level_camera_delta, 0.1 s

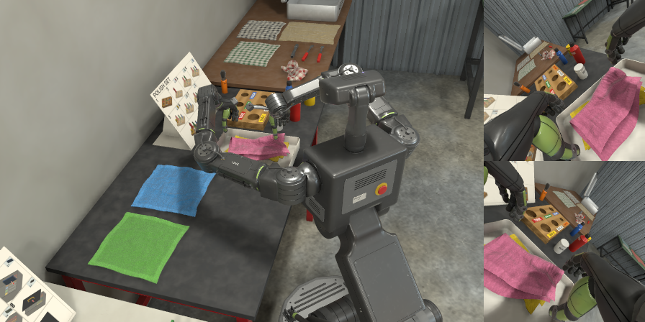R 75 1067 1565, 3 100 4, 14 -4 99, 72, tips 15 3 124, 21 90 125, 4 91 125, -13 91 122, -28 92 108. L -113 1066 1626, 4 100 -2, -45 0 -89, 72, tips 15 -3 125, 21 -90 125, 4 -90 126, -13 -91 122, -27 -92 108. Base. Camera 1206, -4 61 79, 100 6 0

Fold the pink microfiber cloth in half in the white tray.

R501506510501500500488t501513500i500493500m500496500r500497500l500497501 L500500500500500500499t500500500i500500500m500500500r500500500l500499500 B500500500
